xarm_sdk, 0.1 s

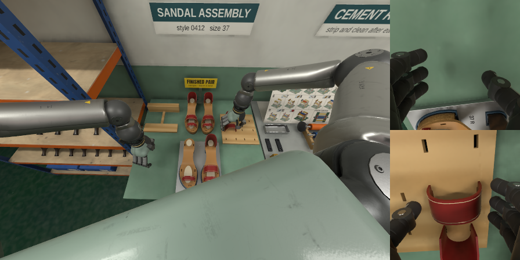R 456 -373 48, 0 0 -100, 36 93 0, 83, tips 0 -51 145, 23 49 146, 0 50 147, -23 49 147. L 413 113 97, 0 1 -100, 82 -57 0, 65, tips 0 42 145, 23 -41 146, 0 -41 147, -23 -41 147. Base. Head -19 58. Camera 120 -24 703, 50 -17 -85, -33 -94 0
right.set_servo_cartesian([456.3, -372.9, 48.1, 179.8, -0.1, 159.1])
right.set_gripper_position(562)
right.move_thumb(0.0, -51.1, 144.6)
right.move_index(23.0, 49.4, 146.4)
right.move_middle(0.0, 50.0, 146.8)
right.move_ring(-23.0, 49.4, 146.7)
left.set_servo_cartesian([413.0, 113.3, 96.9, -179.8, -0.7, 55.3])
left.set_gripper_position(440)
left.move_thumb(0.0, 42.4, 145.1)
left.move_index(23.0, -40.6, 146.2)
left.move_middle(0.0, -40.6, 146.7)
left.move_ring(-23.0, -41.3, 146.7)
base.move(0.0, 0.0, 0.0)
head.move(-19.2, 58.0)

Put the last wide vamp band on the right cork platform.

right.set_servo_cartesian([455.9, -372.9, 37.9, 179.7, 0.0, 159.1])
right.set_gripper_position(564)
right.move_thumb(0.0, -51.6, 144.3)
right.move_index(23.0, 49.8, 146.3)
right.move_middle(0.0, 49.6, 146.5)
right.move_ring(-23.0, 49.8, 146.7)
left.set_servo_cartesian([412.9, 113.1, 97.0, -179.8, -0.7, 55.3])
left.set_gripper_position(444)
left.move_thumb(0.0, 43.0, 145.1)
left.move_index(23.0, -40.9, 146.2)
left.move_middle(0.0, -40.9, 146.7)
base.move(0.0, -0.1, 0.0)
